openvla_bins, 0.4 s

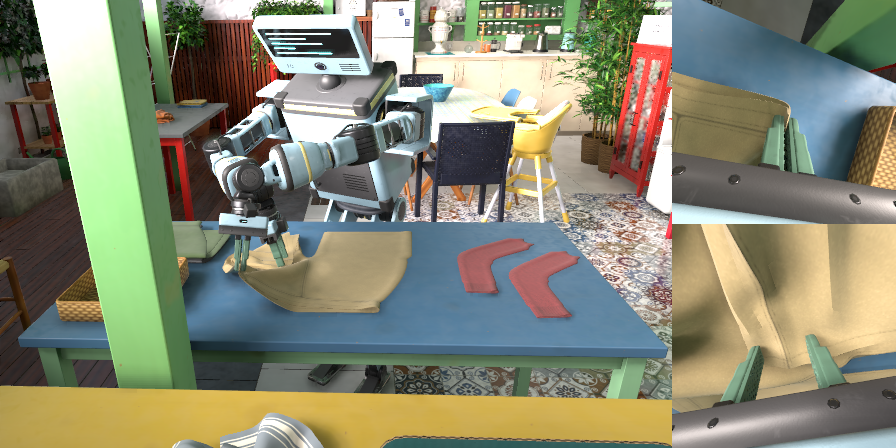R -153 96 1445, 29 91 31, 6 -34 94, 48. L -227 99 1215, -9 100 0, -99 -9 -7, 3. Base. Camera 663, -2 -92 -38

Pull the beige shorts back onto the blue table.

128 131 129 128 128 128 111 128 128 128 128 128 128 0 128 128 128
